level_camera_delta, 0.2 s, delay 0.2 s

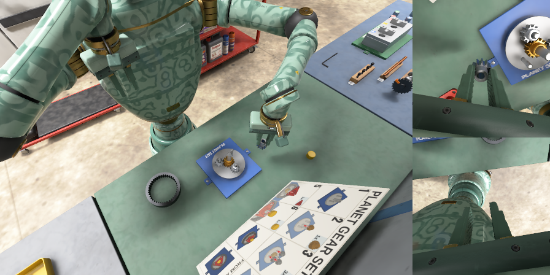R -227 366 402, 0 100 0, -73 0 -69, 27. L 163 562 348, 1 100 1, -99 1 13, 20. Base. Camera 690, -4 84 55, 100 4 0

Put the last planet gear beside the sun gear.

R500500500 L418495502500513501480 B500500500
